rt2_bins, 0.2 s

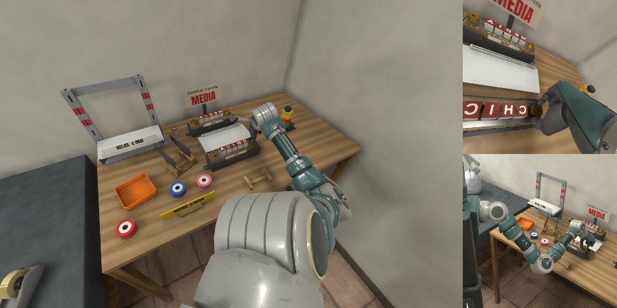R 185 -702 876, 1 2 -100, 30 -95 -1, 14, tips 14 27 124, 16 67 125, 7 45 63, -10 43 56, -22 42 51. Base. Head -72 47. Camera 76 -82 1445, 22 -65 -73, -95 -32 0

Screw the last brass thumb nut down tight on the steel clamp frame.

0 128 128 128 128 127 207 218 128 128 128 128 128 128 128 128 128 128 128 128 128 128 128 128 128 128 128 128
